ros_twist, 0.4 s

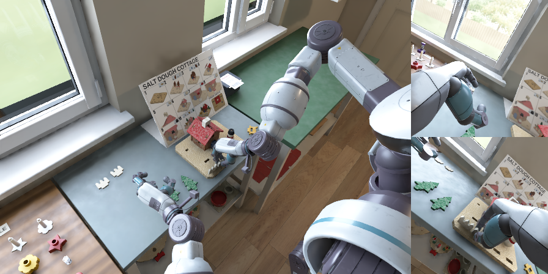R 582 -13 42, 13 -5 -99, 99 12 12, 2, tips 24 49 152, 31 72 154, 5 70 151. L 673 255 114, 66 -60 -45, -73 -64 -22, 34, tips 23 -21 138, 24 -96 140, 9 -55 93. Base. Camera 226 533 926, 42 -50 -75, -72 -69 6

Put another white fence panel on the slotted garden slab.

right_twist: {linear: {x: 0.006, y: -0.002, z: -0.004}, angular: {x: 0.08, y: 0.09, z: 0.02}}
right_gripper: {position: 0.000}
right_thumb: {thumb_x: 0.000, thumb_y: 0.000, thumb_z: 0.000}
right_index: {index_x: 0.000, index_y: 0.000, index_z: 0.000}
right_middle: {middle_x: 0.000, middle_y: 0.000, middle_z: 0.000}
left_twist: {linear: {x: 0.000, y: 0.000, z: 0.000}, angular: {x: 0.00, y: 0.00, z: 0.00}}
left_gripper: {position: 0.034}
left_thumb: {thumb_x: 0.000, thumb_y: 0.000, thumb_z: 0.000}
left_index: {index_x: 0.000, index_y: 0.000, index_z: 0.000}
left_middle: {middle_x: 0.000, middle_y: 0.000, middle_z: 0.000}
cmd_vel: {linear: {x: 0.000, y: 0.000}, angular: {z: 0.000}}
